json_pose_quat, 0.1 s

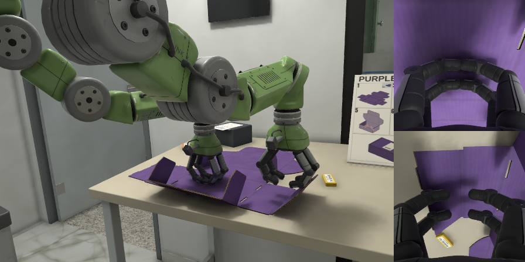R 498 -213 48, 1 0 -100, -2 100 0, 26, tips 19 -21 130, 18 21 131, -18 21 131, -18 -21 131. L 507 30 -3, 2 0 -100, 1 100 0, 0, tips 19 6 127, 18 -4 127, -18 -4 128, -18 6 128. Base. Camera -179 -495 352, 76 61 -22, 62 -78 -6
{"right": {"position": [0.498, -0.213, 0.048], "rotation": [0.003, -0.008, 1.000, 0.002], "gripper": 0.026, "thumb": [0.019, -0.021, 0.130], "index": [0.018, 0.021, 0.131], "middle": [-0.018, 0.021, 0.131], "ring": [-0.018, -0.021, 0.131]}, "left": {"position": [0.507, 0.030, -0.003], "rotation": [0.008, 0.004, 1.000, 0.001], "gripper": 0.000, "thumb": [0.019, 0.006, 0.127], "index": [0.018, -0.004, 0.127], "middle": [-0.018, -0.004, 0.128], "ring": [-0.018, 0.006, 0.128]}, "base": [0.000, 0.000, 0.000]}

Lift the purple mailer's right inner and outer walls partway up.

{"right": {"position": [0.499, -0.221, 0.060], "rotation": [0.003, -0.008, 0.999, 0.045], "gripper": 0.023, "thumb": [0.019, -0.020, 0.130], "index": [0.018, 0.019, 0.131], "middle": [-0.018, 0.020, 0.131], "ring": [-0.018, -0.020, 0.131]}, "left": {"position": [0.502, 0.033, -0.019], "rotation": [0.001, 0.005, 1.000, 0.002], "thumb": [0.019, -0.009, 0.118], "index": [0.018, 0.020, 0.111], "middle": [-0.018, 0.020, 0.111], "ring": [-0.018, -0.018, 0.112]}}
